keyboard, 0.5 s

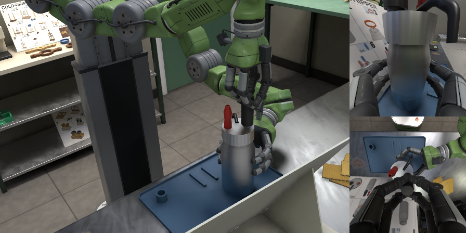R 125 389 711, 0 100 0, 80 0 60, 0, tips 20 -4 145, 18 7 145, -18 3 145, -18 -3 146. L 103 549 711, -56 14 -82, -82 -1 57, 72, tips 19 45 146, 18 -43 146, -18 -43 147, -18 45 147. Base. Camera 638, -5 50 86, 100 9 0

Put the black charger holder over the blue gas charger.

R> a1 e60 L> x15
